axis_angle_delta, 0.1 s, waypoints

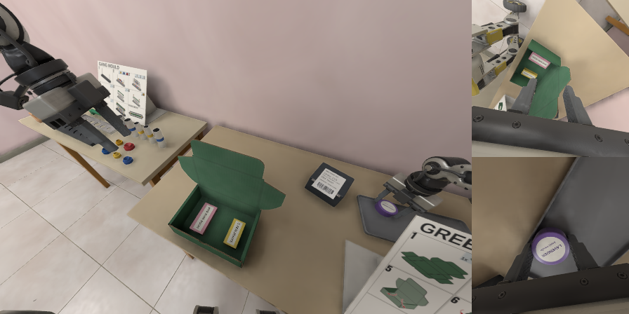R 408 -518 27, 1 0 -100, -88 -48 -1, 57. L 383 284 320, 0 -35 -94, 100 1 0, 44. Base. Head 3 46. Camera 121 4 544, 70 4 -72, 5 -100 0

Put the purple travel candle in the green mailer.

right position: -0.2 0.8 5.7; rotation: -0.46 0.47 0.76 0.6; gripper: 5.2
left position: 0.0 0.0 0.0; rotation: 0.43 -0.11 -0.90 0.9
base: 0.0 0.0 0.0
head: 0.6 -0.2
